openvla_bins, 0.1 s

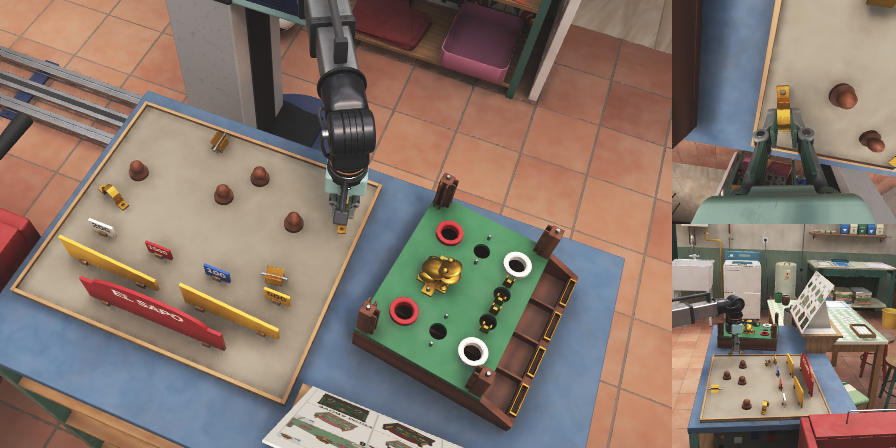R 14 -29 1264, -4 51 86, -100 -9 1, 15. Base. Camera 1147, 4 -50 -86

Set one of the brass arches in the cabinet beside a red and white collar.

142 123 111 127 131 134 18 128 128 128
